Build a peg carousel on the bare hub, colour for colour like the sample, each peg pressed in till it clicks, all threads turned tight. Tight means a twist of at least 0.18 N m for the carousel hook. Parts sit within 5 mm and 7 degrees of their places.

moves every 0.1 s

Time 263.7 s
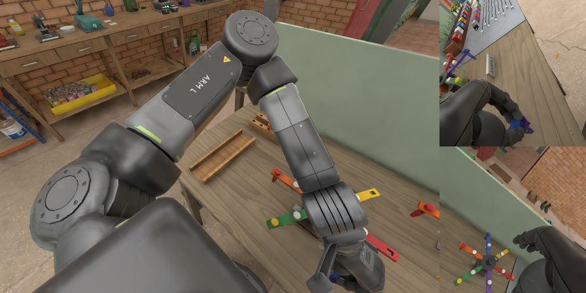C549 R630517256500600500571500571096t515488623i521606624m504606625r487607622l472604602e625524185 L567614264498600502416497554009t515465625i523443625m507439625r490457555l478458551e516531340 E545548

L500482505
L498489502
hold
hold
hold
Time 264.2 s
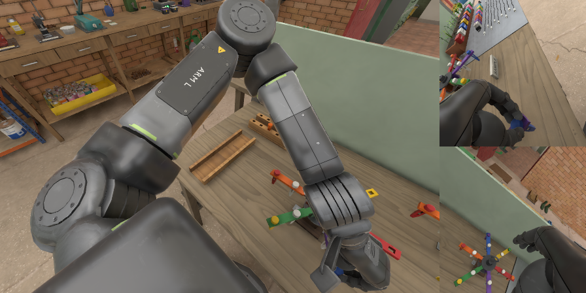C549 R630517256500600500571500571096t515488623i521606624m504606625r487607622l472604602e625524184 L567611265497600501416497554009t515466625i523443625m507439625r490457555l478458551e514526339 E545548

L499496499
L499494499
hold
hold
hold
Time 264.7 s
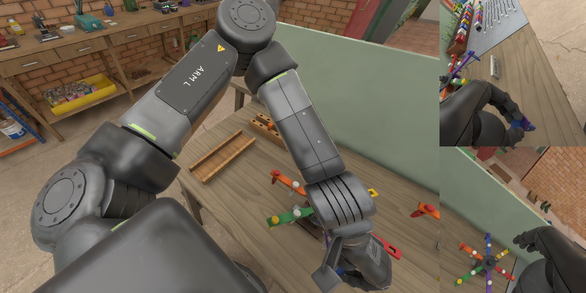C549 R630517256500600500571500571096t515488623i521606624m504606625r487607622l472604602e625524184 L567611265497600502416497554009t515466625i523443625m507439625r490457555l478458551e514525339 E545548

L498503498
L498509497t502484495i499507498m499509497
L498509498t500494498i500502499m500503499
L498505499t500501500i500499500m500499500
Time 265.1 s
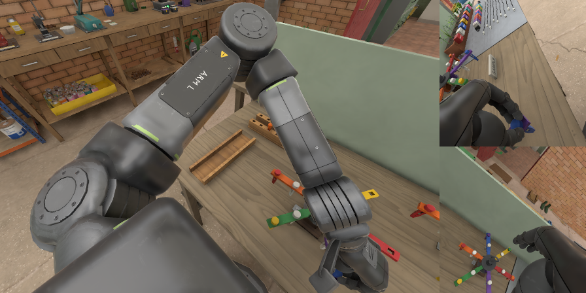C549 R630517256500600500571500571096t515488623i521606624m504606625r487607622l472604602e625524184 L567613264497600501416497554010t515466625i524443625m506439626r490457555l478458551e515528340 E545548

Lt500501500i500498500m500498500
L498498501t500501500i500498500m500498500
L499490501t500502500i500498500m500497500
L499480500t500506500i500494500m500495500r500501501l500501501
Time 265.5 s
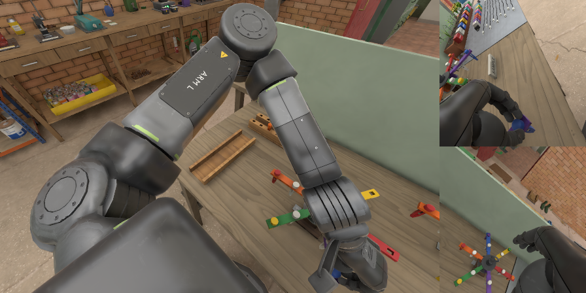C549 R630517256500600500571500571096t515488623i521606624m504606625r487607622l472604602e625524184 L567612265497600502416497554015t515468625i524441625m506437626r490457555l478458551e515527339 E545548

L499469500t500507499i500492500m500494499r500501502
L498461501t500504499m500497499r500501505l501502505
L498458505500499500500m500499500r500503505l500501503e480461493
L498461512500497500500r500501506l501501506e475468497
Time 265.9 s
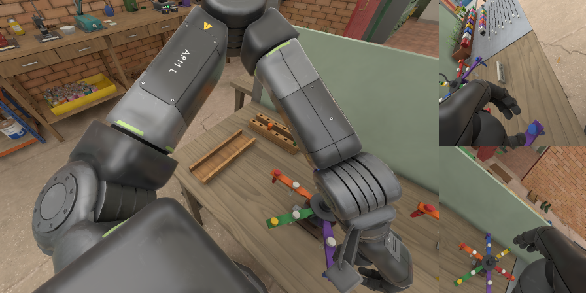C549 R630517256500600500571500571096t515488623i521606624m504606625r487607622l472604602e625524185 L567597265498600502416497554027t515474624i524433625m506432625r490459560l478460555e509513337 E545548

L497470529500491500500e467481507
L496482544500487500500r500499503l501501504e461492515
L495489552500485499500r500500502e460499516
L495492553500484499500e461502515
